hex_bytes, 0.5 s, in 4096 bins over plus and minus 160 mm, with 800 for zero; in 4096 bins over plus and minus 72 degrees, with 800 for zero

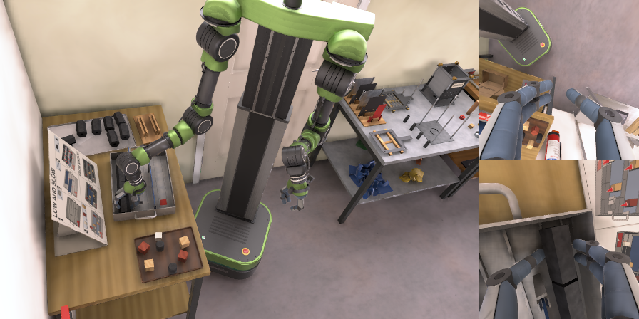R -276 1450 908, -36 89 -27, -90 -41 -13, 42, tips 0 -30 145, 12 29 146, -12 31 147. L 397 1221 836, 0 100 0, 56 0 -83, 21, tips 0 20 146, 12 -18 146, -12 -19 147. Base. Camera 1484, 12 76 64, 99 -16 0

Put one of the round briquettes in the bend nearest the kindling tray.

8318585F7800800800A368007E780E80080D801800800800800800800800800800D64800800800800800800800800800800800800
